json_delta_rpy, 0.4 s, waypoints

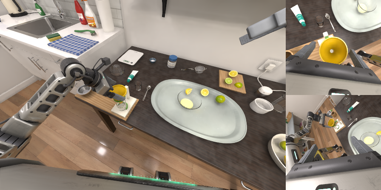R 374 -197 471, 12 73 -68, 74 -52 -43, 110. L 430 167 181, 33 -45 -83, -81 -59 0, 110. Base. Head 6 52. Camera 115 8 566, 61 7 -79, 11 -99 0

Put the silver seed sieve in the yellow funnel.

{"right": {"position": {"x": 0.0, "y": 0.1, "z": 0.0}}, "left": {"position": {"x": 22.3, "y": 65.2, "z": 21.4}, "rotation": {"roll": 0.0, "pitch": -0.1, "yaw": 7.3}}}
